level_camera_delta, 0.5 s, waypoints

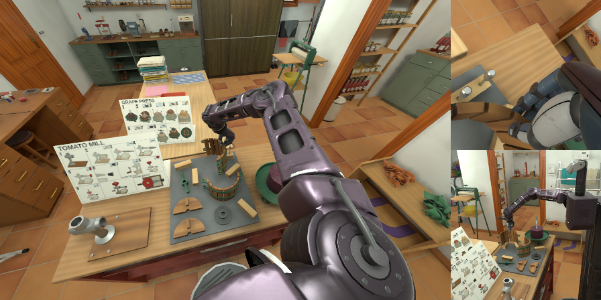R -8 524 519, -19 98 -10, 86 22 46, 5, tips 13 29 104, 19 47 106, 5 47 105, -8 35 48, -18 35 43. Base. Camera 1571, 0 74 67, 100 0 0

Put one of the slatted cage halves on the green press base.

R538443511498435502495t502520492i498489496m500492496r500500500l500500501 B500500500
